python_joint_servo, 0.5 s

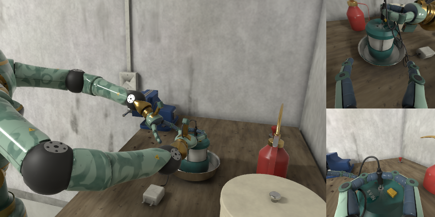R joints 57 67 -67 82 33 24 133, 542 -286 129, 85 51 7, 52 -86 0, 3, tips 0 -8 84, 0 6 85. L joints 85 1 -94 61 -69 21 -121, 506 -202 84, 29 -84 -46, -95 -32 0, 83, tips 0 50 96, 0 -49 97. Torso joints 369. Camera 129 -837 416, 46 83 -31, 88 -48 1
right.servo_j([1.002, 1.163, -1.174, 1.435, 0.581, 0.427, 2.317])
right.gripper.move(0.003)
right.move_thumb(0.000, -0.008, 0.084)
right.move_index(0.000, 0.006, 0.085)
left.servo_j([1.477, 0.019, -1.643, 1.057, -1.208, 0.367, -2.108])
left.gripper.move(0.083)
left.move_thumb(0.000, 0.050, 0.096)
left.move_index(0.000, -0.049, 0.097)
torso.move(0.369)

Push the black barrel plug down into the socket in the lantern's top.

right.servo_j([0.983, 1.143, -1.172, 1.405, 0.583, 0.449, 2.302])
right.gripper.move(0.000)
right.move_thumb(0.000, 0.000, 0.078)
right.move_index(0.000, -0.008, 0.074)
left.servo_j([1.475, 0.017, -1.640, 1.051, -1.206, 0.371, -2.113])
